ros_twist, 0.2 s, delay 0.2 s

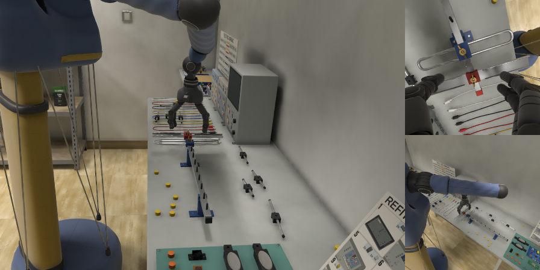R 384 -485 135, -1 1 -100, -54 84 1, 120, tips 0 -74 177, 15 69 178, -15 68 178. Base. Camera -588 -1599 676, 64 67 -37, 74 -67 6

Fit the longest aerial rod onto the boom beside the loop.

twist: {linear: {x: 0.118, y: 0.171, z: -0.020}, angular: {x: -0.02, y: 0.02, z: -0.27}}
gripper: {position: 0.090}
thumb: {thumb_x: 0.000, thumb_y: 0.026, thumb_z: 0.000}
index: {index_x: 0.000, index_y: -0.043, index_z: -0.001}
middle: {middle_x: 0.000, middle_y: -0.038, middle_z: -0.001}
cmd_vel: {linear: {x: -0.001, y: -0.001}, angular: {z: 0.00}}
